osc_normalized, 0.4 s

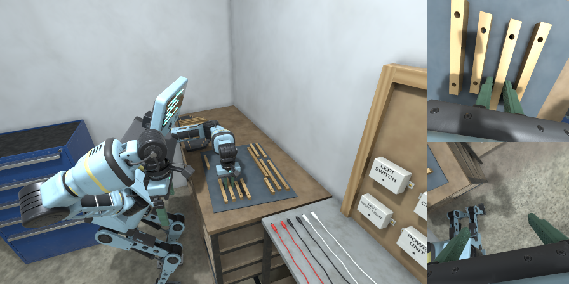R 272 -418 284, 0 0 -100, 0 -100 0, 110. L 481 -59 20, 0 0 -100, -99 -13 0, 21. Base. Camera 429 -890 759, -1 87 -50, 100 -4 -8

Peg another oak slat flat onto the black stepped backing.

[0.000, 0.000, 0.000, 0.000, 0.000, 0.000, -1.00, 0.001, -0.001, -0.006, 0.000, 0.000, 0.000, 1.00, 0.000, 0.000, 0.000]
